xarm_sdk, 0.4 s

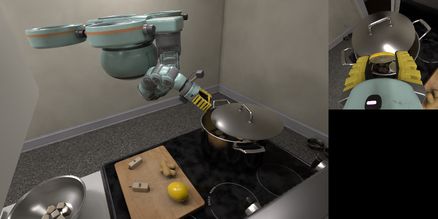R 493 -271 237, 79 9 -60, 12 -99 0, 49. Camera 577 -948 605, -33 80 -50, 94 33 -8
arm.set_servo_cartesian([492.6, -271.2, 237.0, -179.8, -52.9, 6.4])
arm.set_gripper_position(478)

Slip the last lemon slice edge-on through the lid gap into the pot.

arm.set_servo_cartesian([492.9, -271.0, 233.2, -180.0, -52.9, 6.6])
arm.set_gripper_position(437)
